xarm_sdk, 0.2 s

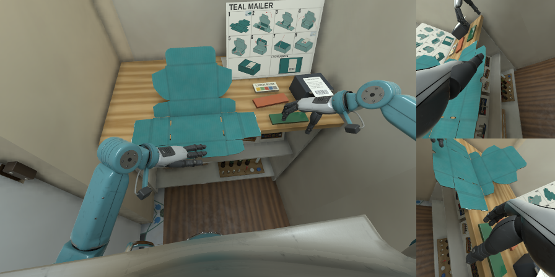R 458 -369 912, 4 3 -100, 74 68 5, 74, tips 15 3 127, 21 91 125, 5 94 125. L 363 51 869, 1 -1 -100, -47 88 -2, 28, tips 55 -104 74, 26 -140 101, 5 -154 102. Base. Head -8 57. Camera 123 -9 1395, 55 -8 -83, -14 -99 0
right.set_servo_cartesian([457.8, -368.6, 911.9, 177.1, 0.1, 132.6])
right.set_gripper_position(658)
right.move_thumb(15.4, 3.3, 126.9)
right.move_index(21.0, 91.2, 125.4)
right.move_middle(4.5, 93.9, 125.2)
left.set_servo_cartesian([363.4, 51.0, 869.0, -179.1, 0.1, -151.7])
left.set_gripper_position(247)
left.move_thumb(55.3, -104.1, 74.2)
left.move_index(26.1, -140.5, 100.8)
left.move_middle(4.6, -153.5, 102.0)
base.move(0.0, 0.0, 0.0)
head.move(-7.9, 56.6)

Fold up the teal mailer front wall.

right.set_servo_cartesian([473.5, -318.9, 915.9, 177.8, -0.1, 137.1])
right.set_gripper_position(562)
right.move_thumb(15.5, 3.4, 124.2)
right.move_index(21.0, 79.1, 125.4)
right.move_middle(4.5, 81.8, 125.1)
left.set_servo_cartesian([357.7, 67.3, 864.7, -177.4, 0.2, -152.7])
left.set_gripper_position(248)
left.move_thumb(55.3, -104.0, 74.2)
left.move_index(26.4, -143.4, 97.1)
left.move_middle(4.6, -153.6, 101.8)
base.move(0.1, -0.1, 0.0)
head.move(-7.7, 56.6)
